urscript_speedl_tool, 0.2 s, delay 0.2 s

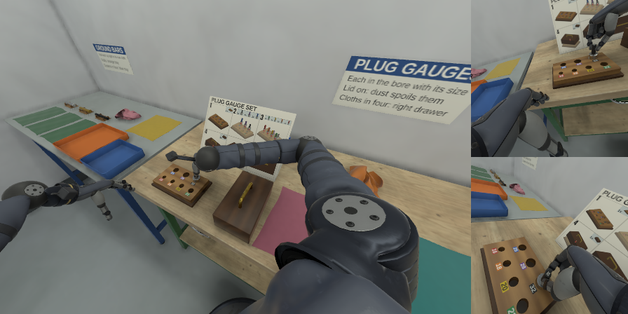R -162 478 440, -29 96 2, -12 -6 99, 2, tips 15 35 123, 16 59 124, 6 45 62, -10 43 56, -22 42 51. L -424 508 325, 33 94 -3, -17 3 -98, 96, tips 15 12 123, 21 -106 124, 4 -106 125, -13 -107 122, -28 -104 102. Base. Head -41 41. Camera 1452, 0 66 75, 100 0 0

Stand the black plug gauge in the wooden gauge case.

speedl(in_tool([-0.005, 0.001, 0.018, 0.00, 0.00, 0.00]), a=5) # right
rq_move(255) # right
set_thumb([0.000, 0.000, 0.000]) # right
set_index([0.000, 0.000, 0.000]) # right
set_middle([0.000, 0.000, 0.000]) # right
set_ring([0.000, 0.000, 0.000]) # right
set_little([0.000, 0.000, 0.000]) # right
speedl(in_tool([0.000, 0.000, 0.000, 0.00, 0.00, 0.00]), a=5) # left
rq_move(0) # left
set_thumb([0.000, 0.000, 0.000]) # left
set_index([0.000, 0.000, 0.000]) # left
set_middle([0.000, 0.000, 0.000]) # left
set_ring([0.000, 0.000, 0.000]) # left
set_little([0.000, 0.000, 0.000]) # left
set_base([0.000, 0.000, 0.00])
set_head([0.00, 0.00])
